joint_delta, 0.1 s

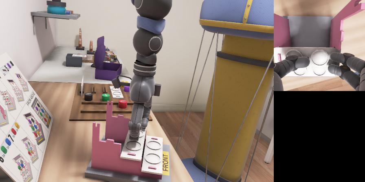R joints 87 9 -119 81 -60 1 -52, 788 46 869, 0 0 -100, -82 -58 0, 43, tips 0 -33 158, 15 33 161, -15 31 160. Torso joints 881. Base. Camera 1211 423 1198, -69 -64 -34, -71 70 10

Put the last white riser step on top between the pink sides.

R524525510547485500510504t500498501i500501500m500503500 B500500500
